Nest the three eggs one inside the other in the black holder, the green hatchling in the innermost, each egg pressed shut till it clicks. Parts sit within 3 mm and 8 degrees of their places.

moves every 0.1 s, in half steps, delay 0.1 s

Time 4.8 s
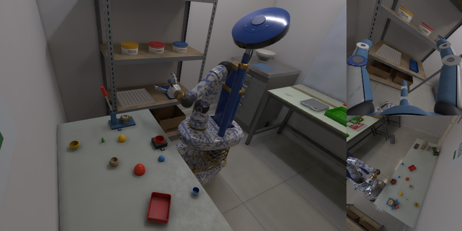C534 R504632534452507587588498548142t500418647i571541647m429541647e590592527

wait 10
R500496500
R500490500e500490500
R500480500e500478500
R500470500e499468498
R500462500e500462500
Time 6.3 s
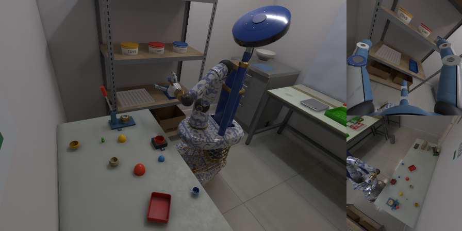C534 R504629534452507587588498548142t500418647i571541647m429541647e590590527

R500454500e503460501
R500448500e504460502
R500452500e503460501
R501460502e500458500
R501458502e500458500
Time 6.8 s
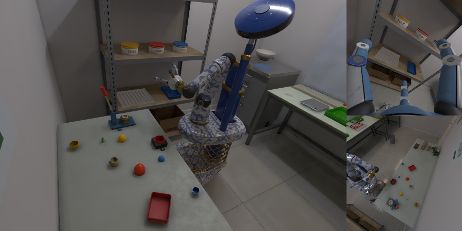C534 R504616534452507587588498548142t500418647i571541647m429541647e591580528

R500456500e500458500
R500458500e499458498
R498460501e497458499
R498456501e500458500
R500458500e500458500
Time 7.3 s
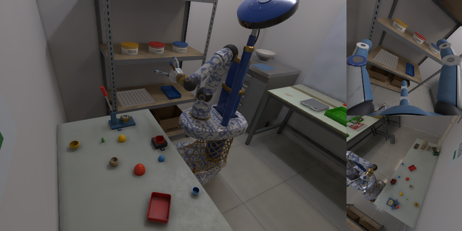C534 R504603535452507587588498548142t500418647i571541647m429541647e591566528

R502460499e500458500
R500458500e500458500
R498460501e500458500
R500460500e500460500
R500460500e500460500
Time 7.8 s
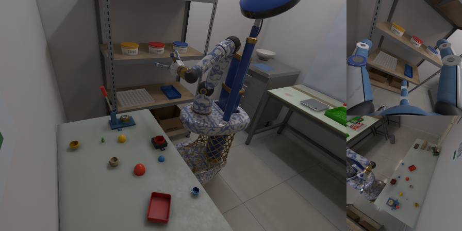C534 R504594534452507587588498548142t500418647i571541647m429541647e591557528

R500460500e500458500
R500460500e500458500
R500458500e501458502
R501458502e500458500
R501458502e500458500
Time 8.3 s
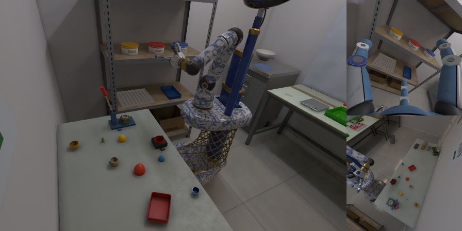C534 R504582534452507587588498548142t500418647i571541647m429541647e591546528

R500462500e497458499
R500470500e493458497
R498480501e494470499
hold
hold
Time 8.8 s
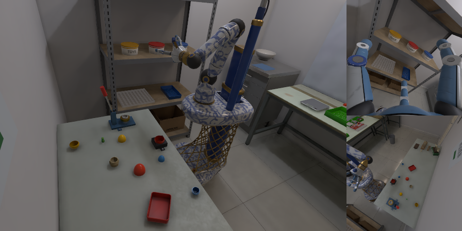C534 R504575535452507587588498548142t500418647i571541647m429541647e590535527

hold
B504502502
B511506505
B520512510
B529517514
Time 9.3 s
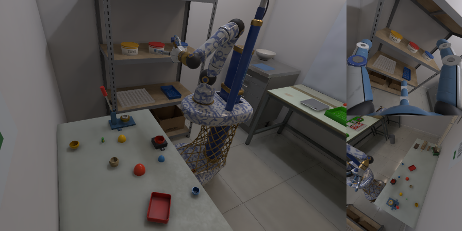C534 R502574531451507587587498549142t500418647i571541647m429541647e589535526

B536520517
B540523519
B543525520
B544525521
B542524520
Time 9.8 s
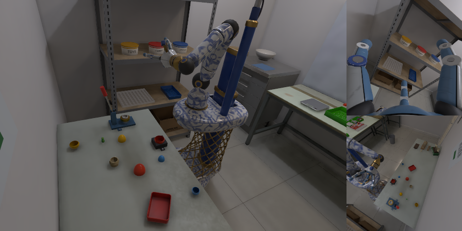C534 R487574504444507583583498556142t500418647i571541647m429541647e573535504

B538522518
B532518515
B524514512
B516509507
hold
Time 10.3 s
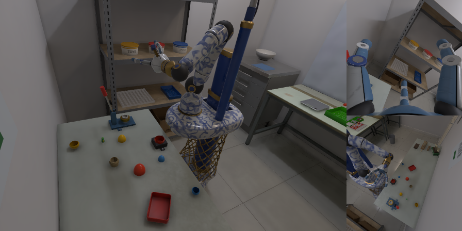C534 R478575485440507580580498560142t500418647i571541647m429541647e564535490

hold
hold
hold
hold
hold
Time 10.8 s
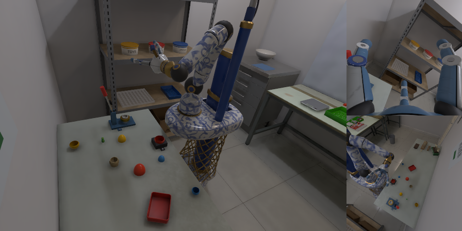C534 R478575485440507580580498560142t500418647i571541647m429541647e564535490

hold
R492500498498498501500
R474498493494490502500
R452496483489482502500
R429494474488472503500
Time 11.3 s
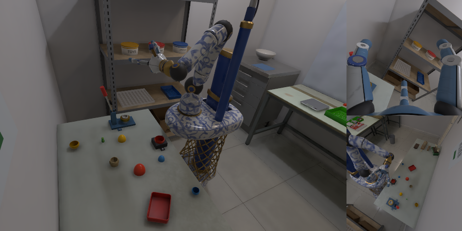C534 R474574484437509577577501564142t500418647i571541647m429541647e563535490

R406492463483464503500
R388490450482456505500e463490523
R378490437481446503500e456490528
R370492426481440503500e455492526
R371498416483436499500e450494522
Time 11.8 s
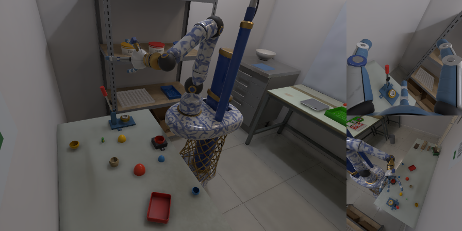C534 R442572468411518541544517588142t500418647i571541647m429541647e550532497

R377508410485432495500e448498519
R391522406490428492500e446500515
R407542405499424487500e438502511
R419564402514420482500e425508505
R435588401534416483500e410518495
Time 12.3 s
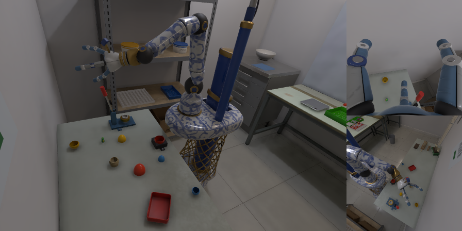C534 R413582441407530480485518597142t500418647i571541647m429541647e530532501

R452614412550418485500e402526484
R471642435561422481500
R489662464567426479500
R502668496571432477500e416544468
R512664530571442477500e428544465
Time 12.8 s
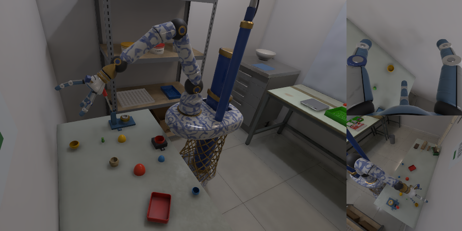C534 R408621426442566453425480563142t500418647i571541647m429541647e506541493

R515648554568452476500e444542460
R514620560563462479500e456540459
R507592552554468488500e466536460
R497562533542472495500
R493536511529476501500
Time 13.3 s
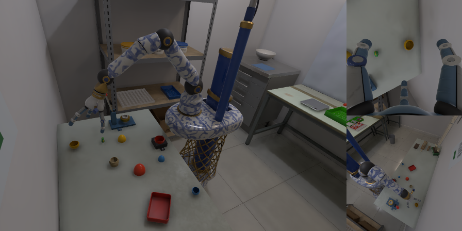C534 R411652440466592480406470518142t500418647i571541647m429541647e495552483

R493518500515486502500
R497506499506494501500
hold
hold
hold
hold
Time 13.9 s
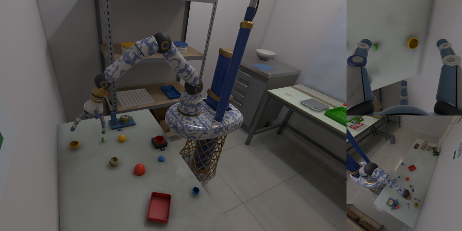C534 R410654440467593484406468509142t500418647i571541647m429541647e493553481

hold
R501498497
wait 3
R486500492t500506500i495497500m505497500
R472502485t500511500i490494500m510494500
R457510477497500499500t500511500i490494500m510494500
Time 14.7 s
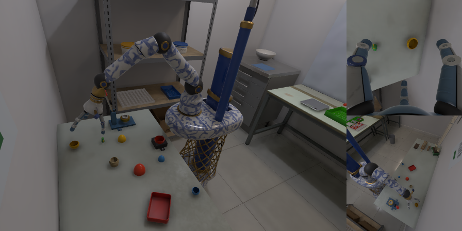C534 R409654439467593483406468509142t500420647i569540647m431540647e493554480

R451518474497500499500t500509500i491495500m509495500
R453536478499500498500t500506500i491495500m509495500
R461548480500498496500t500505500i491495500m509495500
R473550487500498496500t500505500i491495500m509495500
R481544493500500496500t500507500i491495500m509495500
